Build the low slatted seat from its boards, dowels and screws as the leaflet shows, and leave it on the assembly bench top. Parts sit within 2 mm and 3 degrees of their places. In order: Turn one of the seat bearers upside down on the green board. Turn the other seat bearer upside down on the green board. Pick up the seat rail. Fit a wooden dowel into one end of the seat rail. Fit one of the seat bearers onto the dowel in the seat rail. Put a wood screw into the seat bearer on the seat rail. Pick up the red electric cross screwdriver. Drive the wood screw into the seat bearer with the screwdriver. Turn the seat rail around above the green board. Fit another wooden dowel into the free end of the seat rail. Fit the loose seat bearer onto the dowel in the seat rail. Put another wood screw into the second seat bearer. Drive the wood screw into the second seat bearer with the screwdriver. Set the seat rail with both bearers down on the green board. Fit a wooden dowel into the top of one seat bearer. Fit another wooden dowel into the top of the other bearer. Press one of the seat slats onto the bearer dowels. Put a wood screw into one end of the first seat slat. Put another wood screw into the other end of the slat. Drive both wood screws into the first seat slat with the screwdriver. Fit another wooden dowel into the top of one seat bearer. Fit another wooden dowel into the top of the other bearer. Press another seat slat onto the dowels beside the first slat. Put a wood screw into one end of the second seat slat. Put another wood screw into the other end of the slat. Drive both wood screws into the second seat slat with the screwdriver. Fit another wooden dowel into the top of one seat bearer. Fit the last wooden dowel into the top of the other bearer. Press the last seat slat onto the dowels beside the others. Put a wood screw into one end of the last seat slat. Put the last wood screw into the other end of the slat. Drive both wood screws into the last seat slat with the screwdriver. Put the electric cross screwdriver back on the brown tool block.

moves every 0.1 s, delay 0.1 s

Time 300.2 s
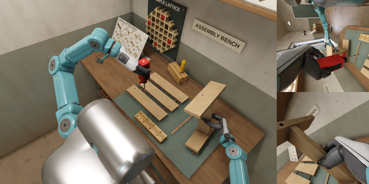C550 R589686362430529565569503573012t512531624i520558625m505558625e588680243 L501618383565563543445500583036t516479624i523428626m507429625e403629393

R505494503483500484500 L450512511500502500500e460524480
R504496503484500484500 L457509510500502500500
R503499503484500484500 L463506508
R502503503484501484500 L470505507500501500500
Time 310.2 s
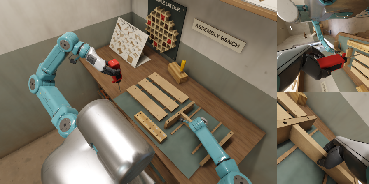C550 R588723362500600500575500566012t513531624i520558625m505558625e586665274 L470625390567562541448500585036t516479624i523428626m507429625e380643381

hold
hold
hold
R500496499
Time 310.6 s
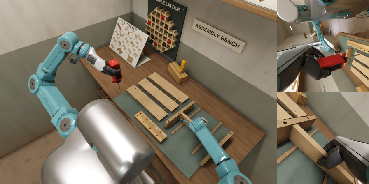C550 R588723362500600500575500566012t513531624i520558625m505558625e586665274 L470625390567562541448500585036t516479624i523428626m507429625e380643381

R500494500
R498492502500498500500
R496492504500497500500
R495495505500497500500
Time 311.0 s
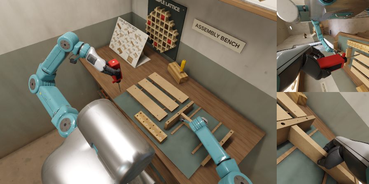C550 R588722362500600500574500567012t512531624i520558625m505558625e586665274 L470625390567562541448500585036t516479624i523428626m507429625e380643381

R495498505500497500500e499497504
R497500503e499498502
R498501501e500498500
R499501500
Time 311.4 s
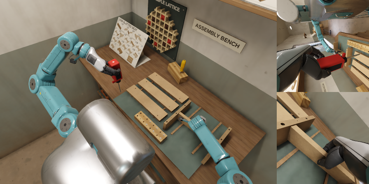C550 R586722364500600500572500570012t512531624i520558625m505558625e585664275 L470625390567562541448500585036t516479624i523428626m507429625e380643381

R499501500
hold
hold
R500499499
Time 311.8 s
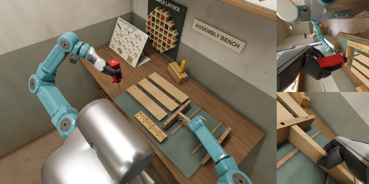C550 R586723364500600500572500570012t512531624i520558625m505558625e585665276 L470625390567562541448500585036t516479624i523428626m507429625e380643381

hold
hold
hold
hold
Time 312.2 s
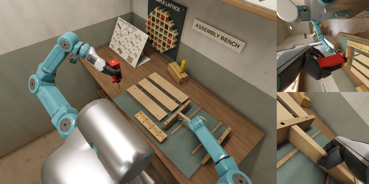C550 R586723364500600500572500570012t512532624i520558625m505558625e585665276 L470625390567562541448500585036t516479624i523428626m507429625e380643381

hold
R500501500t503525491i500485494m500489495
Rt501507498i501496499m500497499
Rt500499500i500501500m500501500
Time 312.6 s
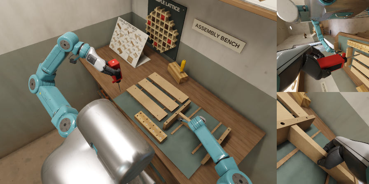C550 R586723364500600500572500570012t512531624i520558625m505558625e585665276 L470625390567562541448500585036t516479624i523428626m507429625e380643381

Rt500499500i499502500m500501500
Rt500499500i499502500m500502500
Rt500499500i499502500m500502500
R500500499t501495500i500506500m500507500
